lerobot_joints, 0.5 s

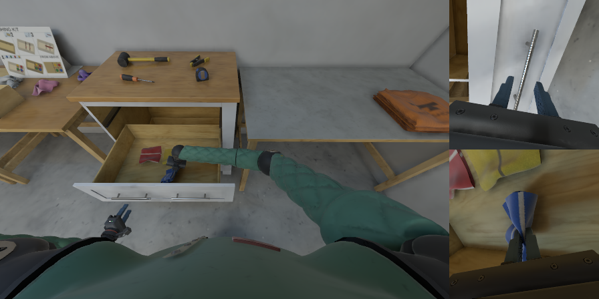R joints 49 0 -90 72 57 -57 73, 628 337 490, 0 38 -93, 0 -93 -38, 8. L joints 38 78 -122 112 -69 -70 55, 362 533 522, 93 1 -37, -37 -1 -93, 39. Torso joints 620. Base. Head 0 53. Camera 133 8 1370, 60 0 -80, 0 -100 1
{"right_j1.pos": 48.8, "right_j2.pos": 0.2, "right_j3.pos": -89.6, "right_j4.pos": 71.7, "right_j5.pos": 56.6, "right_j6.pos": -56.7, "right_j7.pos": 73.1, "right_grip.pos": 7, "left_j1.pos": 37.6, "left_j2.pos": 78.1, "left_j3.pos": -121.6, "left_j4.pos": 112.5, "left_j5.pos": -68.7, "left_j6.pos": -70.1, "left_j7.pos": 55.2, "left_grip.pos": 35, "t1.pos": 619.5, "forward.pos": 0.0, "left.pos": 0.0, "turn_left.pos": 0.0, "pan.pos": 0.0, "tilt.pos": 52.7}

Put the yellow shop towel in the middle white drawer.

{"right_j1.pos": 46.0, "right_j2.pos": 4.6, "right_j3.pos": -88.9, "right_j4.pos": 73.0, "right_j5.pos": 58.2, "right_j6.pos": -49.0, "right_j7.pos": 68.4, "right_grip.pos": 4, "left_j1.pos": 37.6, "left_j2.pos": 78.1, "left_j3.pos": -121.6, "left_j4.pos": 112.4, "left_j5.pos": -68.7, "left_j6.pos": -70.1, "left_j7.pos": 55.3, "left_grip.pos": 35, "t1.pos": 619.6, "forward.pos": 0.0, "left.pos": -0.1, "turn_left.pos": 0.0, "pan.pos": -0.1, "tilt.pos": 52.6}
